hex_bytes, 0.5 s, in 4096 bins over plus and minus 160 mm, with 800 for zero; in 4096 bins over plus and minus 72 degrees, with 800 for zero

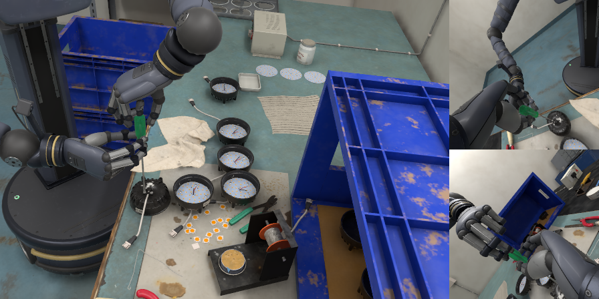R -123 541 612, 81 0 59, 59 0 -81, 12, tips 16 35 123, 24 62 125, 6 61 124, -10 42 56, -22 42 51. L -118 494 618, 0 100 1, 100 0 5, 25, tips 14 -26 124, 23 -66 125, 6 -67 125, -10 -41 62, -22 -40 56. Camera 743, 6 67 74, 100 -9 0

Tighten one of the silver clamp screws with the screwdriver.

800800800800800800FFF7F47FF8068008008008008008008068137FB8008008007F17F17FD7F47FC54FBBF80080080080080080080080080080180882780180181F
